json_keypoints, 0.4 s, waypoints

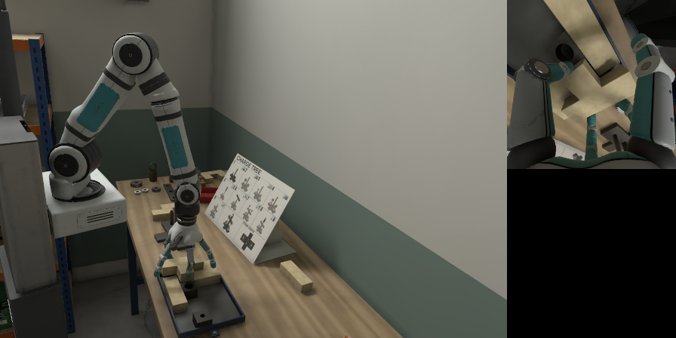R 305 -194 70, -6 1 -100, 21 98 0, 92, tips 0 -55 146, 89 -29 145, 32 43 146, -32 43 146, -89 -29 145. Base. Camera -177 -1129 797, 58 73 -35, 80 -60 7
{"arm": {"points": [311.2, -196.1, 189.4, 292.8, -249.2, 69.5, 316.3, -139.6, 69.8], "thumb": [0.0, -54.8, 146.3], "index": [89.1, -29.1, 144.8], "middle": [31.7, 43.3, 146.5], "ring": [-31.5, 43.5, 146.4], "little": [-88.7, -29.0, 145.1]}, "base": [0.0, 0.0, 0.000]}

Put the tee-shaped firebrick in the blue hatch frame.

{"arm": {"points": [303.3, -194.5, 186.0, 292.8, -242.5, 66.2, 313.2, -147.0, 65.9], "thumb": [0.0, -28.4, 139.5], "index": [89.2, -29.1, 144.7], "middle": [24.6, 20.3, 141.5], "ring": [-26.4, 24.4, 143.2], "little": [-89.0, -28.9, 145.6]}, "base": [-0.4, 0.4, 0.000]}
